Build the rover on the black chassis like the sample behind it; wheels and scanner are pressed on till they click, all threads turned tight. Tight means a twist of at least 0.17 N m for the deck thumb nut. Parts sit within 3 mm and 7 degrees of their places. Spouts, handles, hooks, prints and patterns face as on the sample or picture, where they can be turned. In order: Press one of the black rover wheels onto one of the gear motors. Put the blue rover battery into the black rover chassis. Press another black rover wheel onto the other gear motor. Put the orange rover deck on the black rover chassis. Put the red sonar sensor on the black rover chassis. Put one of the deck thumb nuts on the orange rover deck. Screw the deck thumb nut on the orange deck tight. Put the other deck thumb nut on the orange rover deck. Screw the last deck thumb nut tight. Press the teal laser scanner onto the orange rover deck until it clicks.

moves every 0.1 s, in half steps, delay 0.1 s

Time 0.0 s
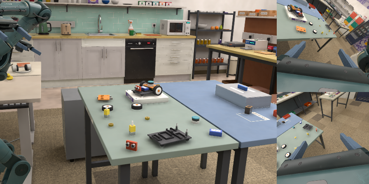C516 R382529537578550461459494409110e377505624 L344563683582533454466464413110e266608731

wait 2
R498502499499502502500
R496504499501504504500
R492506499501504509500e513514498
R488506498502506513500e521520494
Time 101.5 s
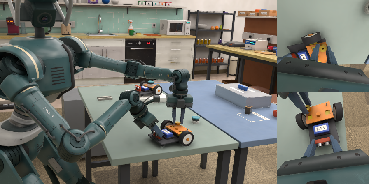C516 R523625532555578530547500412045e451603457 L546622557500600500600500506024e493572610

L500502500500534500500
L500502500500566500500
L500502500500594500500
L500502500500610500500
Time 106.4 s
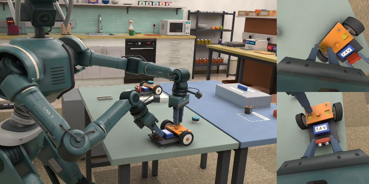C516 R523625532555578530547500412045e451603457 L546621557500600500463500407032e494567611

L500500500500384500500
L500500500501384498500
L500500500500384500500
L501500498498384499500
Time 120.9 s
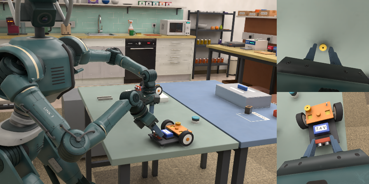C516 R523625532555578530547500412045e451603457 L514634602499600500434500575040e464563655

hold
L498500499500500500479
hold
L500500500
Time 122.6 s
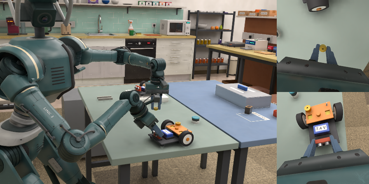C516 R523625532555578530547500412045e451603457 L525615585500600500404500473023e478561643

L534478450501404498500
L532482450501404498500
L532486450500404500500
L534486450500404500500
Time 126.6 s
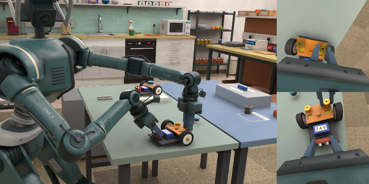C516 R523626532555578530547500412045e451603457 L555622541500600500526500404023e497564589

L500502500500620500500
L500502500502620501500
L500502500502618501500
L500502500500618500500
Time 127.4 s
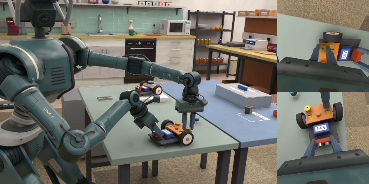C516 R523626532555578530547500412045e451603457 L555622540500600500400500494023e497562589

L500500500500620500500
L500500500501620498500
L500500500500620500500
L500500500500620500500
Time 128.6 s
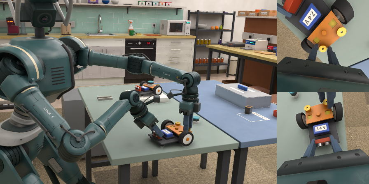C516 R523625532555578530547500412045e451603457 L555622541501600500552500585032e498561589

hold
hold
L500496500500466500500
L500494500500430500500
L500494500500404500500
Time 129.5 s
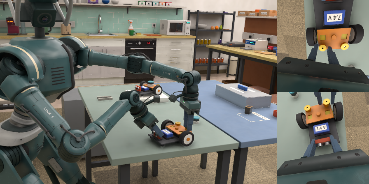C516 R523626532555578530547500412045e451603457 L555621541500600500459500591032e498561589

L500500500500382500500
L500500500500384500500
L500500500498384499500
L500500500498384499500
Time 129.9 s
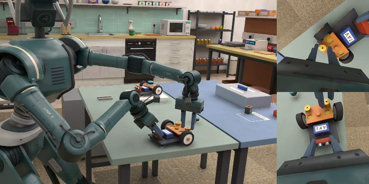C516 R523626532555578530547500412045e451603457 L555621541500600500404500527032e498561589

L502500501500384500500
L500500500500382500500
L500500500500382500500
L500500500500384500500
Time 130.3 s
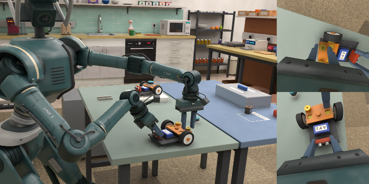C516 R523626532555578530547500412045e451603457 L555621541500600500417500444032e497562589

L501500498500384500500
L500500500500384500500
L499500502500384500500
L500500500500384500500
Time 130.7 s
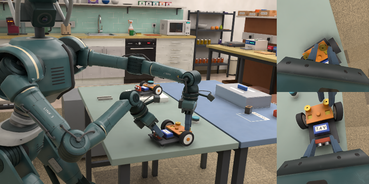C516 R523626532555578530547500412045e451603457 L555621541500600500489500401032e497562589

L500500500500384500500
L500500500500384500500
L500500500500384500500
L500500500500384500500
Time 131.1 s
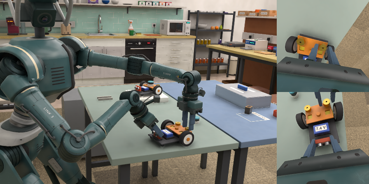C516 R523626532555578530547500412045e451603457 L555621541500600500568500427032e497563589

L500502500500386500500e499510497
L500506500500398500500
L500508500500416500489
L500504500500452500500
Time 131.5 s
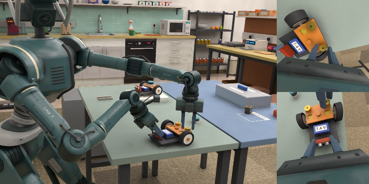C516 R523625532555578530547500412045e451603457 L555622541500600500600500497032e497565589

L500502500500484500500
hold
L500500500500506500500
L500500500500534500495
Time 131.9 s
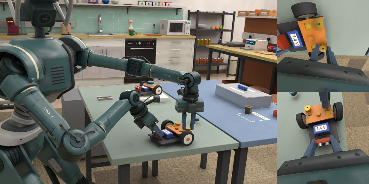C516 R523625532555578530547500412045e451603457 L555622541500600500599500511024e497565588

L500502500500566500500
L500502500500592500500
L500502500500608500500
L498502499500614500500
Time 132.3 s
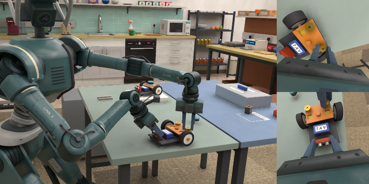C516 R523626532555578530547500412045e451603457 L555622541500600500591500459024e497564589

L498502499500618500500
L500502500500616500500
L500502500500616500500
L500502500502616501500
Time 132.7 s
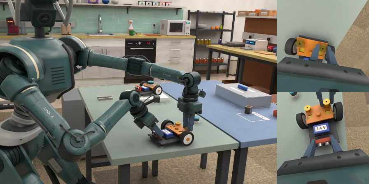C516 R522626532555578530547500412045e451603457 L555622541500600500528500404024e497563589

L500502500502616501500
L500502500500616500500
L500502500500618500500
L500502500500618500500
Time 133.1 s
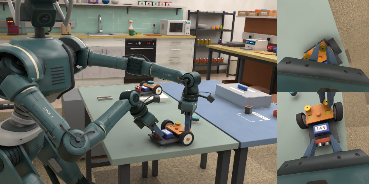C516 R523625532555578530547500412045e451603457 L555622540500600500445500417024e497563589

L500502500500616500500
L499502502500616500500
L499502502500616500500
L499502502500618500500
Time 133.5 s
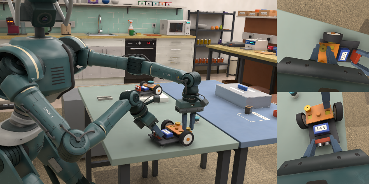C516 R523626532555578530547500412045e451603457 L555622540500600500401500488024e497562589

L500502500500616500500
L500502500500616500500
L500502500501614498500
L500502500501614498500
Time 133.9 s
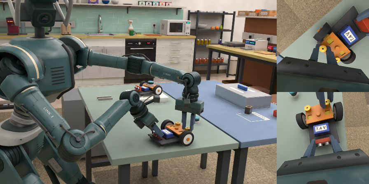C516 R523625532555578530547500412045e451603457 L555622540500600500427500568024e497562589

L500502500500616500500
L500502500502618501500
L500502500502614501500
L500502500502602501500
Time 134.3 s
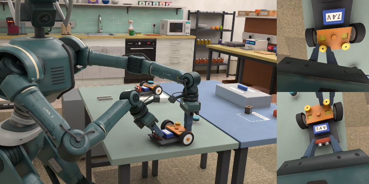C516 R523625532555578530547500412045e451603457 L555622541501600500504500600024e497561589

L500502500500584500510
L500502500500548500507
hold
hold
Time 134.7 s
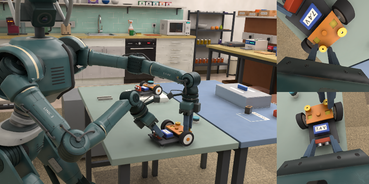C516 R523626532555578530547500412045e451603457 L555622541500600500552500586031e497561589

hold
hold
L502494501500466500500
L500492500500430500500
L500494500500406500500
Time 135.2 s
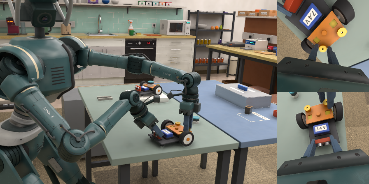C516 R523626532555578530547500412045e451603457 L555622541500600500536500593031e498561589

L500496500500392500500
L500498500500384500500
L500500500500384500500
L500500500500384500500
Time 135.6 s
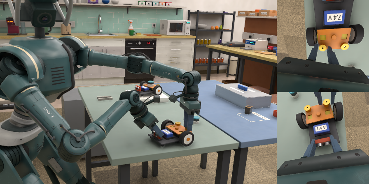C516 R523625532555578530547500412045e451603457 L555621541500600500458500591031e498561589

L500500500500384500500
L500500500498384499500
L500500500498384499500
L500500500500384500500
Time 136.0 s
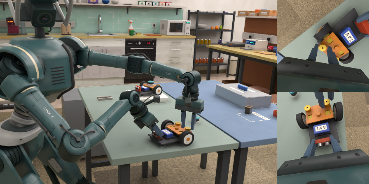C516 R523626532555578530547500412045e451603457 L555621541500600500404500527031e498561589

L500500500500384500500
L500500500500384500500
L500500500500384500500
L500502500500386500500
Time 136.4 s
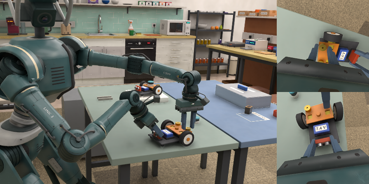C516 R523626532555578530547500412045e451603457 L555621541500600500417500444031e497562589

L500500500500384500500
L500500500500384500500
L500500500500384500500
L500500500500386500500
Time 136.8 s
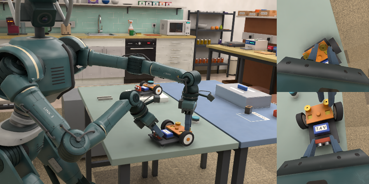C516 R523626532555578530547500412045e451603457 L555621541500600500489500401031e497562589

L500500500500384500500e498510499
L500500500500384500500
L500500500500384500500
L500500500500384500500
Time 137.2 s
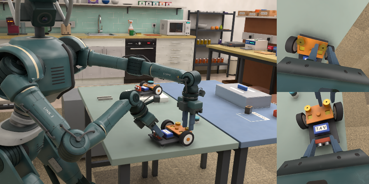C516 R523625532555578530547500412045e451603457 L555621541500600500568500427031e497564589

L500502500500386500500
L500506500500400500500
L500508500500416500490
L500504500500450500500
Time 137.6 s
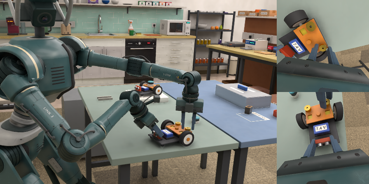C516 R523626532555578530547500412045e451603457 L555622541500600500600500497029e497565589

L500502500500482500500
hold
L500502500500506500495
L500502500500534500500
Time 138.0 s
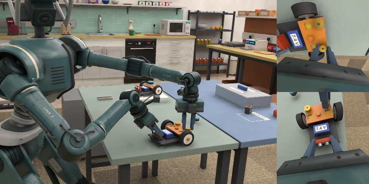C516 R523625532555578530547500412045e451603457 L555622541500600500599500511024e497565589

L500502500500566500500
L500502500500594500500
L500502500500610500500
L500502500500616500500
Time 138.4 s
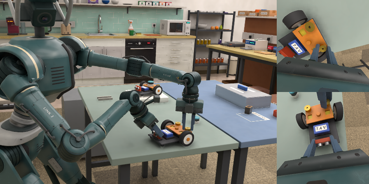C516 R523626532555578530547500412045e451603457 L555622541500600500591500459024e497564589

L500502500500616500500
L498502499500616500500
L498502499500616500500
L500502500500616500500
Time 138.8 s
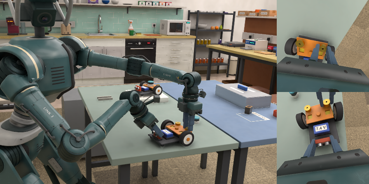C516 R523626532555578530547500412045e451603457 L555622541500600500528500404024e497563589

L500502500500616500500
L500502500501616498500
L500502500501616498500
L500502500502618501500
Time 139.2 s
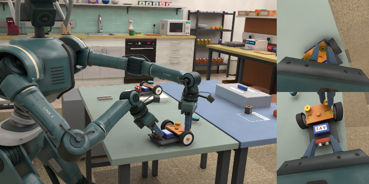C516 R523625532555578530547500412045e451603457 L555622540501600500445500416024e497563589

L499502502502618501500
L499502502502618501500
L499502502500616500500
L500502500500616500500
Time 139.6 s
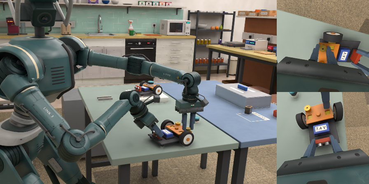C516 R523625532555578530547500412045e451603457 L555622540500600500401500488024e497562589

L500502500500616500500
L500502500502616501500
L500502500502618501500
L500502500500616500500
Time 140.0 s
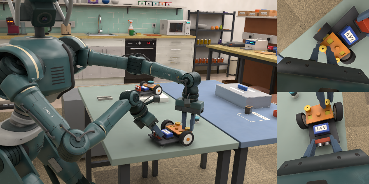C516 R522625532555578530547500412045e451603457 L555622540500600500427500568024e497562589

L500502500500616500500
L500502500500616500500
L500502500500616500500
L500502500500602500500
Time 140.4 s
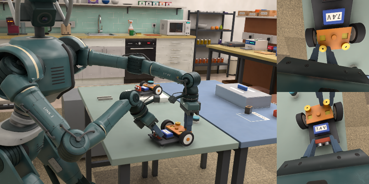C516 R522625532555578530547500412045e451603457 L555622541501600500504500600024e497561589

L500502500500584500510
L500502500500548500508
hold
L502500501500502500500
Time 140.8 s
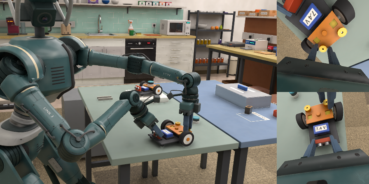C516 R523626532555578530547500412045e451603457 L555623541500600500552500586032e497561589

hold
hold
hold
L500494500500466500500
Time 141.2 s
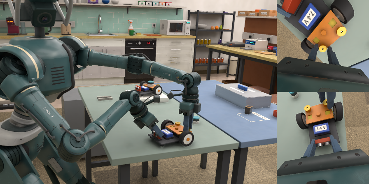C516 R523625532555578530547500412045e451603457 L555623541500600500552500586032e497561589

L500492500500430500500
L500494500500406500500
L500496500500392500500
L502498501500384500500
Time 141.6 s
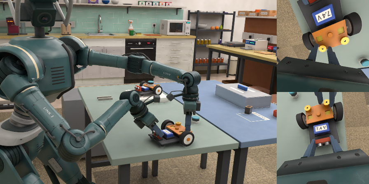C516 R523625532555578530547500412045e451603457 L555621541500600500490500599032e498561589

L500500500500384500500
L500500500500384500500
L498500499500384500500
L500500500500384500500
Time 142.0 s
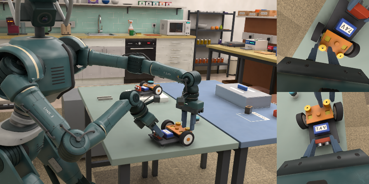C516 R523625532555578530547500412045e451603457 L555621541500600500417500556032e497561589

L500500500500384500500
L500500500498382499500
L500500500501382498500
L500500500500384500500
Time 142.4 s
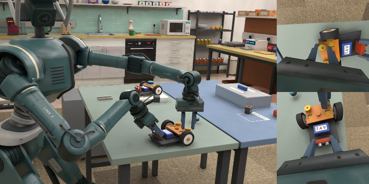C516 R523625532555578530547500412045e451603457 L555621541500600500404500473032e497561589

L500500500500384500500
L499500502500382500500
L500500500500384500500
L500500500500386500500
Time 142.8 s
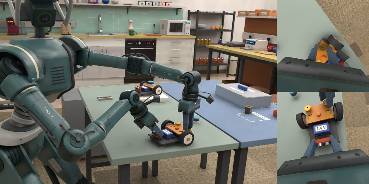C516 R523626532555578530547500412045e451603457 L555621541500600500458500409032e497562589

L501500498501384498500
L500500500501384498500
L500500500498386499500
L500500500498384499500e499510502
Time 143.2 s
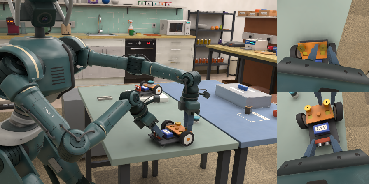C516 R523626532555578530547500412045e451603457 L555621541500600500541500409032e497562589

L500500500500384500500
L498500499500384500500
L500502500500384500500
L500506500500398500500
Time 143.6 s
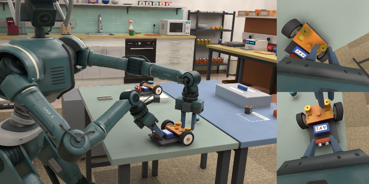C516 R523626532555578530547500412045e451603457 L555621541501600500596499473032e497564589

L500508500500418500489
L500504500500452500500
L500500500500482500500
hold
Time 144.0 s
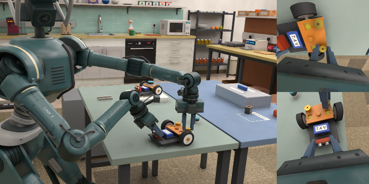C516 R523626532555578530547500412045e451603457 L555622541501600500599499512023e497565588

L500500500500506500500
L500500500500534500496
L500500500500566500500
L500500500500592500500
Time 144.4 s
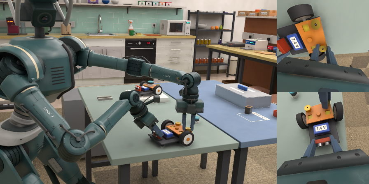C516 R523626532555578530547500412045e451603457 L555622541501600500599499487023e497564589

L500500500500608500500
L498500499500616500500
L498500499502618501500
L500500500502618501500
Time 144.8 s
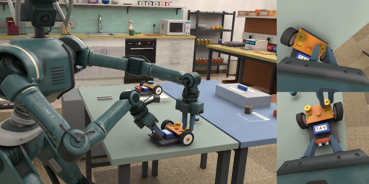C516 R523626532555578530547500412045e451603457 L555622540501600500557500418023e497564589

L500500500502616501500
L499500502500616500500
L499500502500616500500
L500500500502616501500
